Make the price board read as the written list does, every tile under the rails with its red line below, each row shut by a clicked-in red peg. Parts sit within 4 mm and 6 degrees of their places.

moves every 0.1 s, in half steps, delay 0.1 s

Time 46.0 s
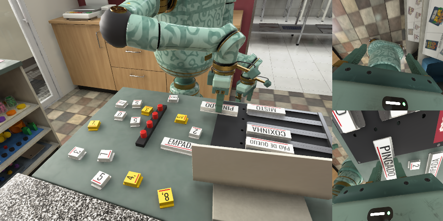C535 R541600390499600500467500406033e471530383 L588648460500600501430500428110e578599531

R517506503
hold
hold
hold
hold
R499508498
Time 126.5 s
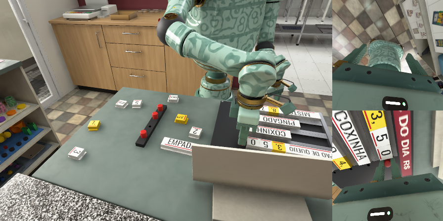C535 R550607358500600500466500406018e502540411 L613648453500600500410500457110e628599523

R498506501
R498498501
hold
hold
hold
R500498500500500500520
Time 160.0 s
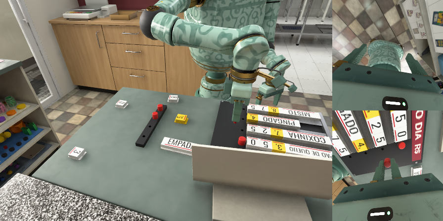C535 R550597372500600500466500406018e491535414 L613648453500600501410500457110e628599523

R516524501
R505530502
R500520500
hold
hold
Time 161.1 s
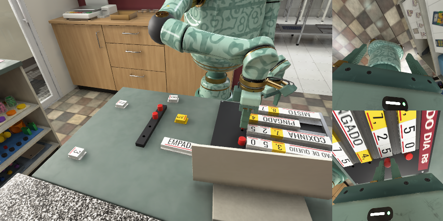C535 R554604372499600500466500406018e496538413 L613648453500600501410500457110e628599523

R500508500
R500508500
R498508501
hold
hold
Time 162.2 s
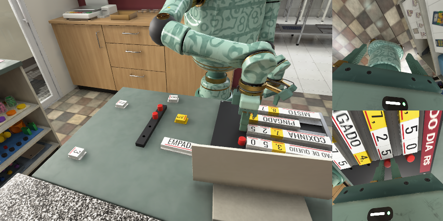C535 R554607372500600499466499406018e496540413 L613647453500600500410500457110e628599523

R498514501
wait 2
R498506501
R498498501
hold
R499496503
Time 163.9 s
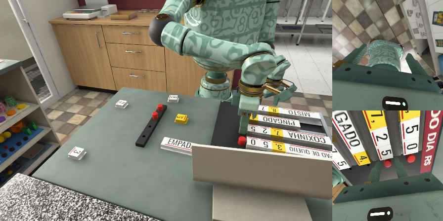C535 R554608372499600500466499406038e496540413 L613648453500600501410500457110e628599523

R499460503
R490454511500492500500
R478462524500480500512
R458476542500460500500
R440490561501444502500
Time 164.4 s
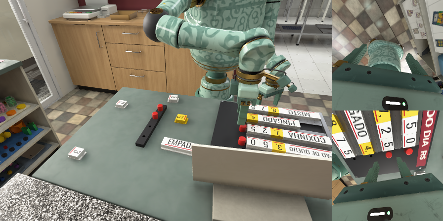C535 R551599375500600499476499403050e492536414 L613648453500600501410500457110e628599523

R424498575501430502500
R419500582501424502500
R416502585503422501500
R414502586503420501500
R414500586503420501500
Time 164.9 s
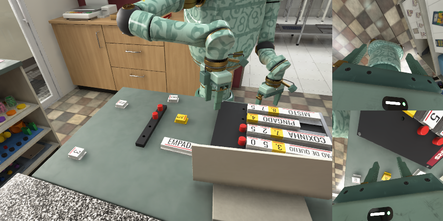C535 R531598395500600499540499408050e470534426 L613648453500600501410500457110e628599523

R414500586501420502500
R414500586501420502500
R418502584503422501500
R425504577503430501500
R437506564503442501500
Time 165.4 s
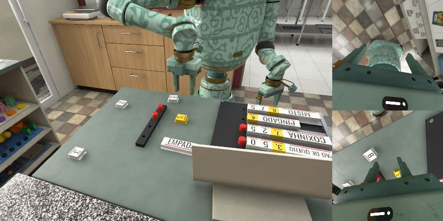C535 R510598417500600499590500457050e450523448 L613648453500600501410500457110e628599523

R457508544501458502500e477472555
R473508528501474502500e486488535
R488504512
R495500504502496499500
hold
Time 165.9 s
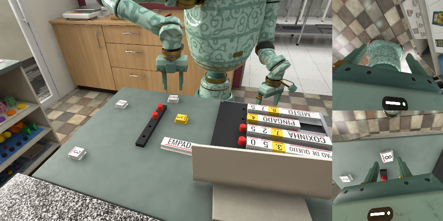C535 R501600426500600500599500483050e445517461 L613648453500600501410500457110e628599523

hold
R500516500
R497532499498502501500
R497544499
R499544498
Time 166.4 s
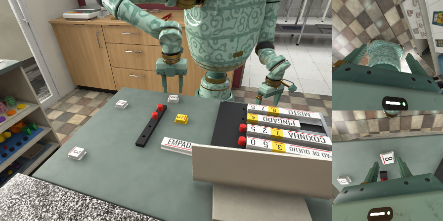C535 R501604426500600500598500483050e445517460 L613648453500600501410500457110e628599523

R500534500
R500518500500500500460
R500508500500500500460
R500504500500500500460
R501502502500500500490
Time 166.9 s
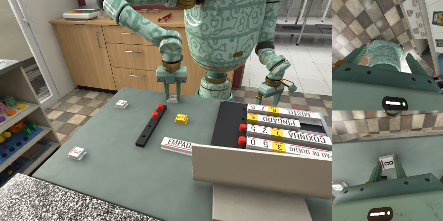C535 R501611425500600500598500483033e446519457 L613648453500600500410500457110e628599523

R501502502500500500490
R500502500500500500490
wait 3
R501484502
R502464499500502500500
R511452495500508500500
R523452487500520500500
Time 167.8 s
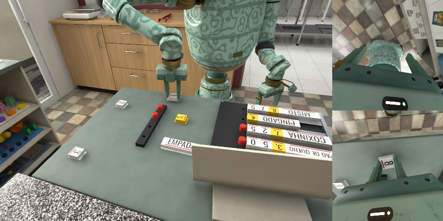C535 R501607425500600500598500482033e446518458 L613648453500600501410500457110e628599523

R542462472500538500500
R561474456500554500500
R577486447500568500500
R585494441500576500500
R589498439499580498500
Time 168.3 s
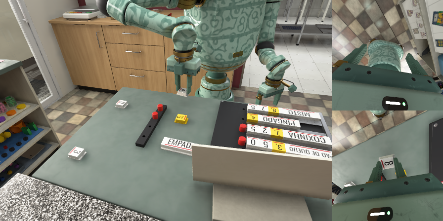C535 R513599417499600500584501446033e451524447 L613648453500600501410500457110e628599523

R589500439499580498500e570536419
R589500441499580498500
R590498438497578499500
R589500441499578498500
R587500440499578498500
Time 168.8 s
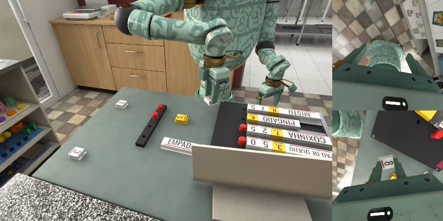C535 R536599401499600501528501404033e470534426 L613648453500600501410500457110e629599523

R576504449499570498500
R562508458497558499500
R544512471497540499500
R525512482500524500500
R509508491500512500500
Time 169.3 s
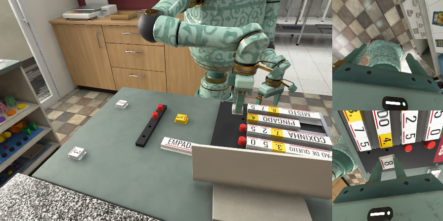C535 R555600388499600500472500404033e489537415 L613648453500600501410500457110e629599523

hold
hold
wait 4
R498500501
hold
hold
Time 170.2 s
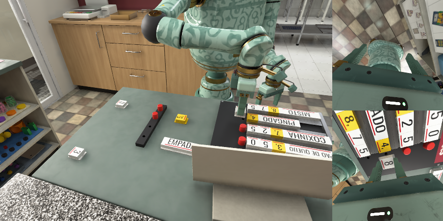C535 R556602387499600500467500406033e490538415 L613648453500600501410500457110e629599523

hold
R503508501
R507516501499500498500
R507522501
R504524500
R503520501
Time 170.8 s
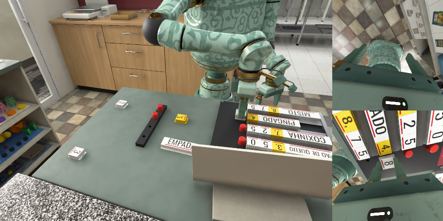C535 R557605387500600500467500406033e491539415 L613648453500600501410500457110e629599523

R503512501
R508504498
R515502495502500499500
R529502491
R539502489
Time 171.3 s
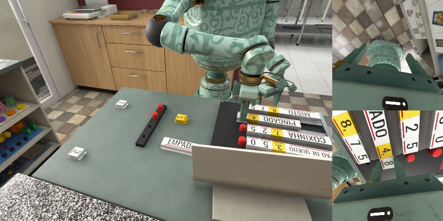C535 R559607386500600501467501406033e493541414 L613648453500600500410500457110e629599523

R536502488
R526502490
R514502496
R504500500499500498517
hold
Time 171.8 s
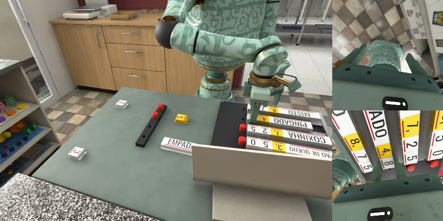C535 R566607384500600501467501406034e500542412 L613648453500600501410500457110e629599523

R500500500
hold
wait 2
R500480500
R496460502500498500500
R485454505500494500500
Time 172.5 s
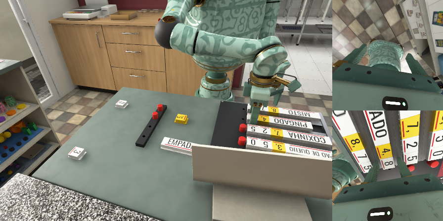C535 R566606384501600501467501406050e500541412 L613648453500600501410500457110e629599523

R467462511500488500500
R437478520500476500500
R410492529498466501500
R390498533501460502500
R381500538501456502500
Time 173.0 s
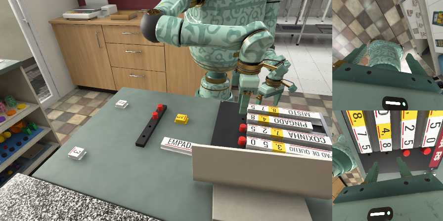C535 R554599388501600500483500401050e487537416 L613648453500600501410500457110e629599523

R377502539501454502500
R375502540501454502500
R374500538501452502500
R374500538500452500500
R377502539500454500500
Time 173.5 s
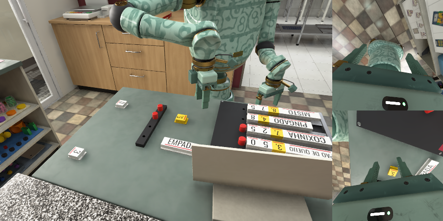C535 R522599397500600500524500403050e461531434 L613648453500600501410500457110e629599523

R375500540501454502500
R376500537501454502500
R376500537501454502500e462452590
R376500537501454502500e470458591
R377500539500452500500e478464590
